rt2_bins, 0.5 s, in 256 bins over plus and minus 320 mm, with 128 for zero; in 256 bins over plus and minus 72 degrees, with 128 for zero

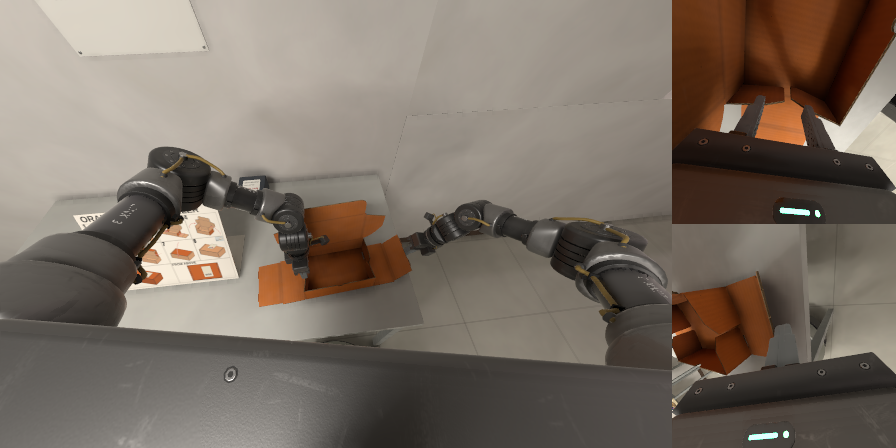R 518 -230 859, 2 44 -90, 25 -87 -42, 0. L 420 137 886, 1 0 -100, -97 -25 -1, 52. Base. Head 4 56. Camera 118 2 1613, 56 4 -83, 7 -100 0

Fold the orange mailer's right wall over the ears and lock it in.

0 124 140 137 135 130 128 109 128 128 128 128 128 128 130 128 128 128 128 128
